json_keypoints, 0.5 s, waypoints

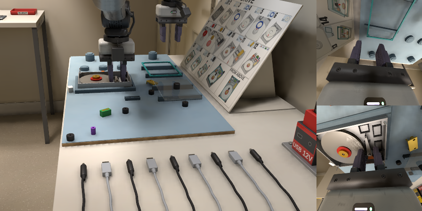R 18 43 41, 0 0 -100, 98 22 0, 23. L 171 249 113, 0 0 -100, -97 -22 0, 39. Base. Camera 144 -859 347, 0 92 -40, 100 2 3
{"right": {"points": [18.9, 43.8, 160.6, -2.3, 38.6, 40.7, 39.2, 48.0, 40.5]}, "left": {"points": [171.2, 249.5, 233.5, 142.3, 242.6, 113.5, 199.8, 255.9, 113.4]}, "base": [0.0, 0.0, 0.000]}

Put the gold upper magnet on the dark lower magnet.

{"right": {"points": [22.1, 45.0, 168.1, -5.4, 38.5, 48.3, 48.8, 50.7, 48.0]}, "left": {"points": [171.3, 249.7, 233.5, 142.3, 242.8, 113.6, 199.8, 256.0, 113.5]}, "base": [0.1, -0.1, 0.000]}
